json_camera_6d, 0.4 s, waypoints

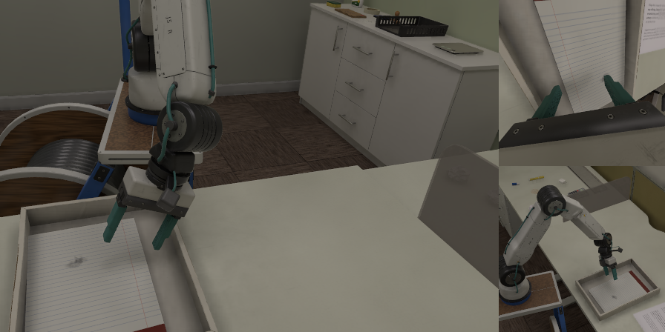R -199 124 736, -47 83 29, -78 -25 -57, 80. Camera 574, 8 -86 -51
{"arm": {"position": [-0.199, 0.124, 0.736], "rotation": [0.399, 0.497, -0.771, -0.785, -0.250, -0.567], "gripper": 0.080}}

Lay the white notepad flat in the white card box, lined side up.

{"arm": {"position": [-0.199, 0.063, 0.697], "rotation": [0.398, 0.499, -0.770, -0.785, -0.249, -0.567], "gripper": 0.080}}
